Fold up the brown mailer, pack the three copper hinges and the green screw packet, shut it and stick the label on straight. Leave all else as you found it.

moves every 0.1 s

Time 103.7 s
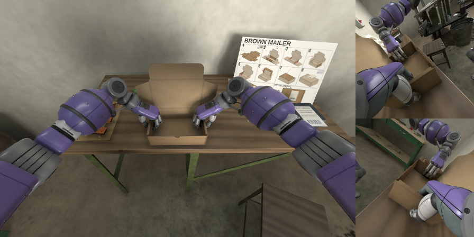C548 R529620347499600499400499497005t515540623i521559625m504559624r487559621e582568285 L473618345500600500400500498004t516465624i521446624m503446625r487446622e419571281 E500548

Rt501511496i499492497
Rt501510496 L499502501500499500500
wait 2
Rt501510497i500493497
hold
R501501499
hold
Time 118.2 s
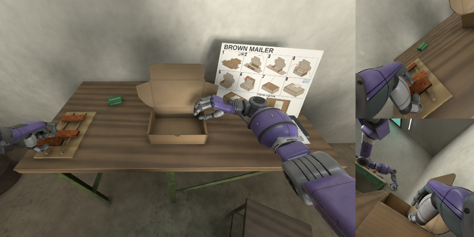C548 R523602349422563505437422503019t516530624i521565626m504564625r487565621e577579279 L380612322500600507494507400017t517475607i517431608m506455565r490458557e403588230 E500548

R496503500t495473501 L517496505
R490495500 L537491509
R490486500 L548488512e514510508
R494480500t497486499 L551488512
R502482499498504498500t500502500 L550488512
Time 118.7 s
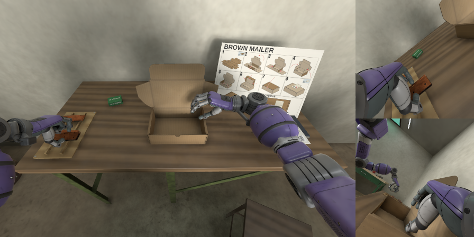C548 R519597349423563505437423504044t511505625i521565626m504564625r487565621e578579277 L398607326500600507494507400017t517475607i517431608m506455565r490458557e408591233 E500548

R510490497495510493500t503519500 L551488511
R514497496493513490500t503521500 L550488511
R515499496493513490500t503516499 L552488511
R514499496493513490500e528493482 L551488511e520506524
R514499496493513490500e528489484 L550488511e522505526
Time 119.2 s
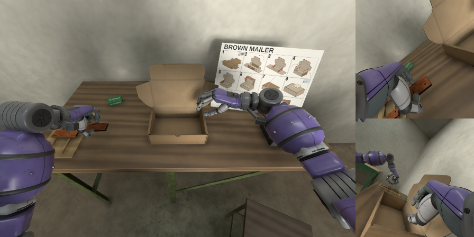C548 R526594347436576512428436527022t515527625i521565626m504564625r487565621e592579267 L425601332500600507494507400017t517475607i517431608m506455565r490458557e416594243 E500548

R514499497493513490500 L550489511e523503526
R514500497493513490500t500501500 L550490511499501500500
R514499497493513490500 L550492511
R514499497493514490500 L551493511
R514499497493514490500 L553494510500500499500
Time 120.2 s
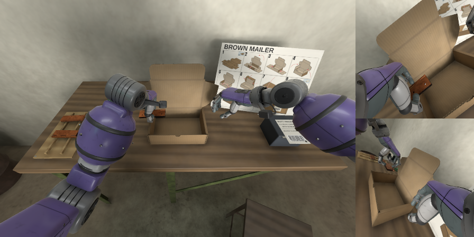C548 R541594345477597511436476573021t515529625i521565626m504564625r487565621e610563261 L480595344500600505495505400017t517475607i517430608m506455565r490458557e440591269 E500548

R515495496493513490500 L534504510499495500500e505484522
R515495496493513490500 L524510507499496499500e503490514
R514493496493514489500 L513519504e500498503
R512493497493513489500 L506528502e498506493
R507495498495509493500 L501537500500500500500e498511486
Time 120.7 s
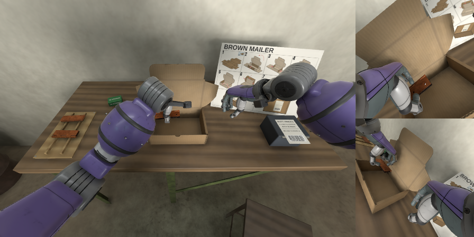C548 R550591342497600502453497588021t515529625i521565626m504564625r487565621e610559264 L491603347500600504501504400017t517475607i517430608m506455565r490458557e441588274 E500548

L500542500e498511484
L500539500e498509486
L500534500e498508489
L500525500t499493497m500500499
L500518500t499494498i502507497
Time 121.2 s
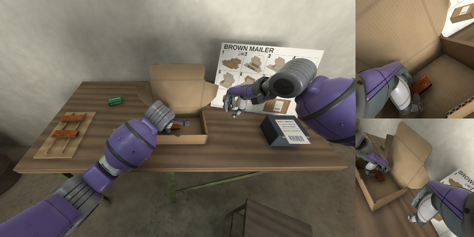C548 R550590342500600500456500590021t515529625i521565626m504564625r487565621e610558265 L491621347500600504501504400017t517475607i517430608m506455565r490458557e440592268 E500548

L500511499t500497499i501503499
L500506499t501500500i499500500m500500501
L500503500t500501500i499498500
Lt500502500i499497500
Lt500503501i500497501
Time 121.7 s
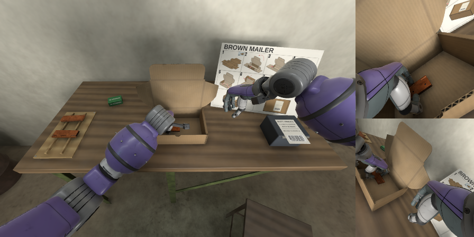C548 R550590342500600500456500590021t515529625i521565626m504564625r487565621e610558265 L491624347500600504501504400019t517476606i517429607m506455565r490458557e440593267 E500548

Lt500505500i500495500
Lt498507500i499494500m500501504r500501504
Lt499506500m500500506r500501505
L500499499m500500506r500501506
Lm500500505r500501505
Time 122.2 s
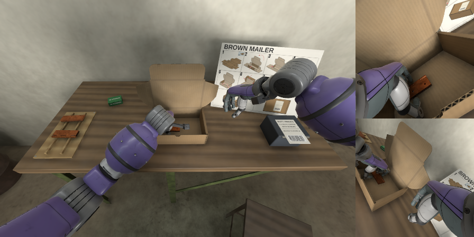C548 R550590342500600500456500590021t515529625i521565626m504564625r487565621e610558265 L491624347500600504501504400030t516484607i516422608m506456571r490459562e440593267 E500548

hold
hold
L500496499
L500489499
L500471500499499500500
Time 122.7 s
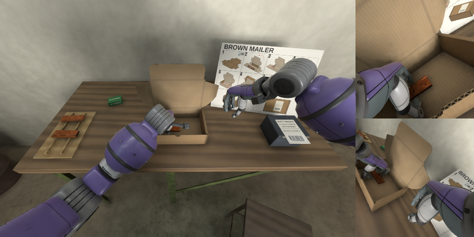C548 R550590342500600500456500590021t515529625i521565626m504564625r487565621e610558265 L491622347500600504501504400030t516484607i516422608m506456574r490460566e440593267 E500548

L500456501498499500500t500499500
L499453500497500500500
L495459498
L486468494499501500500e490490509
L476477491500502501500
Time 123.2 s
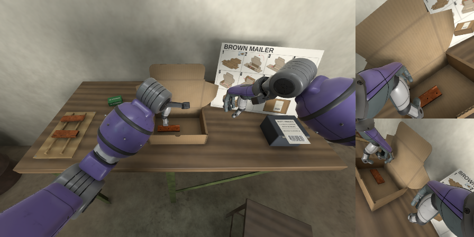C548 R550590342499600500456500590021t515529625i521565626m504564625r487565621e610558265 L489601346500600501501501400029t516483607i516422608m506456574r490460566e440588274 E500548

L464485489501502500500
L455490489501502500500
L449497492
L446502495500500500500
L444505497501499500500
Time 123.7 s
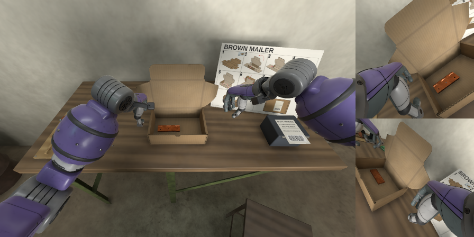C548 R550591342499600500456500590021t515529625i521565626m504564625r487565621e610558265 L465597341500600502498502400029t516483607i516422608m506456574r490460566e422587266 E500548

L445505498
L445505498
L446505497500499500500
L444505497501499500500e467487474
L445505497
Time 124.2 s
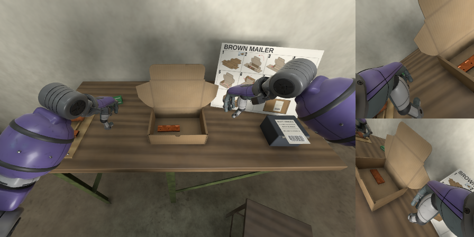C548 R550591342499600500456500590021t515529625i521565626m504564625r487565621e610558265 L436600339500600504500504400029t516483607i516422608m506456574r490460566e404583252 E500548

L445505497
L444506497501499500500
L444506497
L445505497501499501500
L445505498
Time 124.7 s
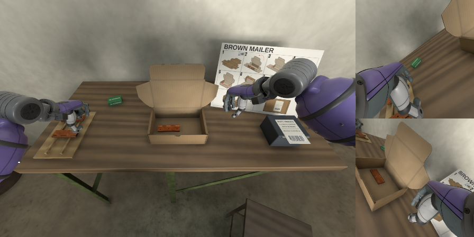C548 R550590342499600500456500590021t515529625i521565626m504564625r487565621e610558265 L407603338500600506500506400029t516483607i516422608m506456574r490460566e393575240 E500548

L445505498501499500500
L446505497
L449505497
L467503498
L488501499
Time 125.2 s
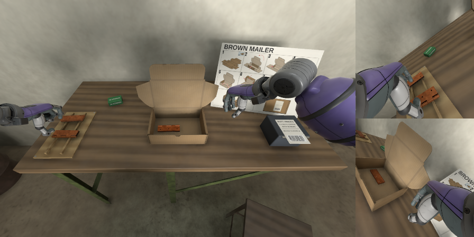C548 R550590342499600500456500590021t515529625i521565626m504564625r487565621e610558265 L381605337500600507501507400029t516483607i516422608m506456574r490460566e388570237 E500548

L500501500501500501500
L501500500
hold
L500502500t500501500
L501515499499500500500
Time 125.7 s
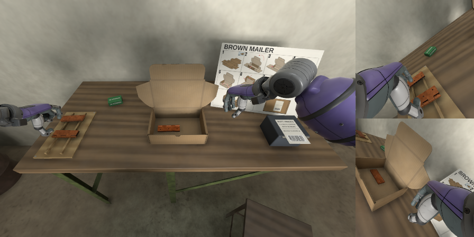C548 R550590342500600500456500590021t515529625i521565626m504564625r487565621e610558265 L381605336500600507501507400029t516484607i516422608m506456574r490460566e388570236 E500548

L502528498
L502533498
L501530499
L501523500
L500516500t500498500i500503500
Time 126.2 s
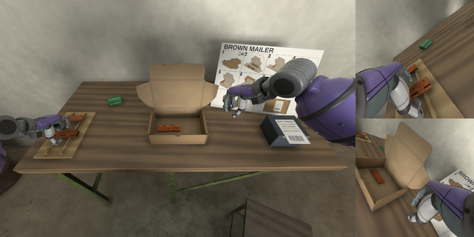C548 R550590342500600500456500590021t515529625i521565626m504564625r487565621e610558265 L382620336500600506501506400030t516484607i516422608m506456574r490460566e391575235 E500548

L499508500t501492499i501508500
L499504500t501488499i501512500
L500501500t501491500i501505500
Lt500502500i500499499
Lt500499499i501502498m500500497r500500497
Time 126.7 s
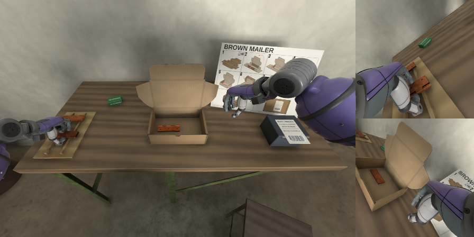C548 R550590342499600500456500590021t515529625i521565626m504564625r487565621e610558265 L382622336500600507501507400019t517476607i517429608m506456574r490460566e392576235 E500548

Lt500496498i501507497
Li501506497m500500497r500500497
L500499500t501491498i501509498m500500497r500500497
L500496500m500500497
L500490500t501490497m500500497r500500497
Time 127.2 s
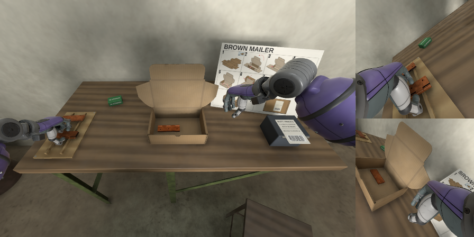C548 R550590342500600500456500590021t515529625i521565626m504564625r487565621e610558265 L382621336500600507501507400017t517476607i517432607m506456569r490460561e392576235 E500548

L500478500m500500497r500499497
L500470500i501508497m500500497
L500478500m500500497r500499498
L500491501
Li502509496m500499498r500499498
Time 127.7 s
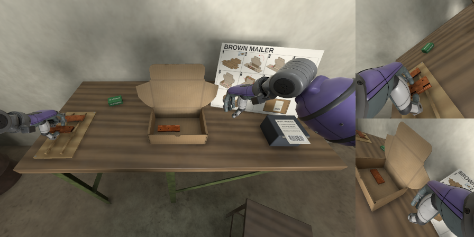C548 R550590342500600500456500590021t515529625i521565626m504564625r487565621e610558265 L382612336500600507501507400017t517475607i517431608m506456564r490458557e389572235 E500548

hold
hold
hold
L522495501
L544489502500501500500
